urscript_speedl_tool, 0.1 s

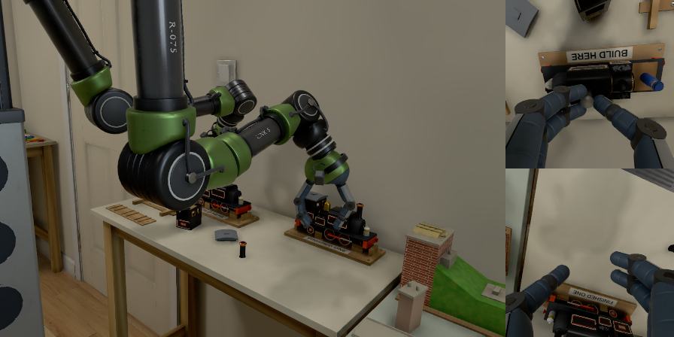R 161 321 813, 0 100 0, -96 0 27, 46, tips 0 -32 145, 12 31 147, -12 31 147. L -71 321 1170, 3 100 -4, -64 5 77, 6, tips 0 12 145, 12 -12 146, -12 -11 146. Base. Camera 452, 1 25 97, 100 -4 0

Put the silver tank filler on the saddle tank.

speedl(in_tool([0.000, 0.000, 0.000, 0.00, 0.00, 0.00]), a=5) # right
rq_move(162) # right
set_thumb([0.000, 0.000, 0.000]) # right
set_index([0.000, 0.000, 0.000]) # right
set_middle([0.000, 0.000, 0.000]) # right
speedl(in_tool([0.010, 0.004, 0.035, 0.00, 0.00, 0.00]), a=5) # left
rq_move(255) # left
set_thumb([0.000, 0.000, 0.000]) # left
set_index([0.000, 0.000, 0.000]) # left
set_middle([0.000, 0.000, 0.000]) # left
set_base([0.000, 0.000, 0.00])
